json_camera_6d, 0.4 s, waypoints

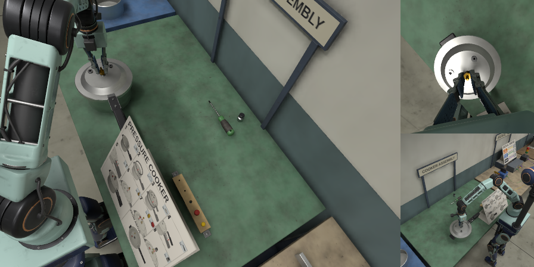R -379 -250 947, -11 49 86, 98 -9 18, 18. Base. Camera 1767, 10 -49 -86
{"arm": {"position": [-0.379, -0.250, 0.947], "rotation": [-0.172, -0.866, 0.469, 0.978, -0.095, 0.184], "gripper": 0.018}, "base": [0.000, 0.000, 0.000]}

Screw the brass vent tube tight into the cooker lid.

{"arm": {"position": [-0.379, -0.247, 0.946], "rotation": [0.690, -0.588, 0.423, 0.716, 0.642, -0.276], "gripper": 0.000}, "base": [0.000, 0.000, 0.000]}
